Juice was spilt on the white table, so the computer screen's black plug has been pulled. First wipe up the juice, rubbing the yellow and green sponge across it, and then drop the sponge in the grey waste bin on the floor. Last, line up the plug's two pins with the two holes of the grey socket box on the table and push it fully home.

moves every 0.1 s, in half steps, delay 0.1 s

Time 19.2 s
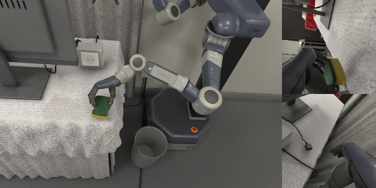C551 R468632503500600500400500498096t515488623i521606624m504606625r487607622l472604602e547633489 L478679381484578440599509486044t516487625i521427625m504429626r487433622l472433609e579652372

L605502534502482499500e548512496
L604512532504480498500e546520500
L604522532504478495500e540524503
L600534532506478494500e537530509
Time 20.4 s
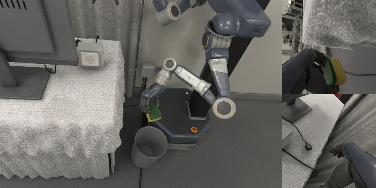C551 R468632503500600500400500498096t515488623i521606624m504606625r487607622l472604602e547633489 L533712400518585450595499532044t516487625i521427625m504429626r487433622l472433609e606672379

L528602521510484492500e490514508
L522604520509484495500e486514508
L517604518507484496500e489526517
L515604519507486496500e475522513
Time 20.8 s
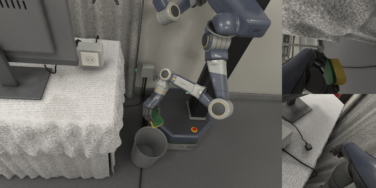C551 R468632503500600500400500498096t515488623i521606624m504606625r487607622l472604602e547633489 L539736404528587458590492544044t516487625i521427625m504429626r487433622l472433609e605676382

L515604519507488496500e474522514
L512606518507488496500
L508606518508490498500
L508604518509490500500
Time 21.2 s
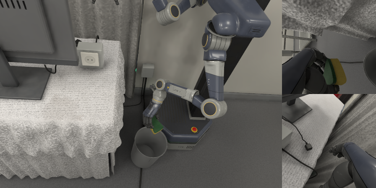C551 R468632503500600500400500498096t515488623i521606624m504606625r487607622l472604602e547633489 L542760408534588466585487552044t516487625i521427625m504429626r487433622l472433609e601683387

L508604518507490501500
L508606518507492501500
L508606518505492502500
L508604518506492503500
